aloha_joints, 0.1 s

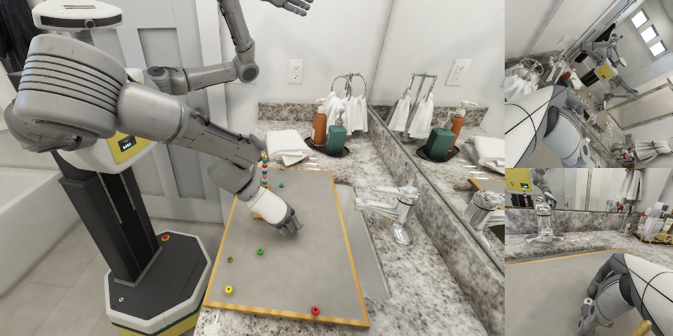R joints 108 49 -119 105 -132 49 -34, 682 -140 22, 27 36 -89, 83 -56 3, 8, tips 17 33 122, 18 68 124, 7 47 80, -10 43 71. L joints 74 57 -2 119 68 -99 136, 609 230 551, 50 -85 -19, -77 -53 35, 104, tips 9 10 133, 25 -112 135, 7 -113 135, -11 -113 131. Torso joints 678. Base. Camera 716 -609 512, -23 80 -55, 97 26 -2
[1.289, 0.993, -0.038, 2.073, 1.183, -1.729, 2.381, 1.00, 0.009, 0.010, 0.133, 0.025, -0.112, 0.135, 0.007, -0.113, 0.135, -0.011, -0.113, 0.131, 1.886, 0.860, -2.074, 1.831, -2.296, 0.861, -0.597, 0.08, 0.017, 0.033, 0.122, 0.018, 0.068, 0.124, 0.007, 0.047, 0.080, -0.010, 0.043, 0.071, 0.678, 0.000, 0.000, 0.000]

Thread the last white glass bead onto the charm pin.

[1.288, 0.993, -0.037, 2.073, 1.183, -1.729, 2.381, 1.00, 0.009, 0.010, 0.133, 0.025, -0.112, 0.135, 0.007, -0.113, 0.135, -0.011, -0.113, 0.131, 1.870, 0.854, -2.072, 1.828, -2.312, 0.862, -0.589, 0.01, 0.018, 0.038, 0.122, 0.018, 0.063, 0.124, 0.007, 0.047, 0.080, -0.010, 0.043, 0.071, 0.678, 0.000, 0.000, 0.000]
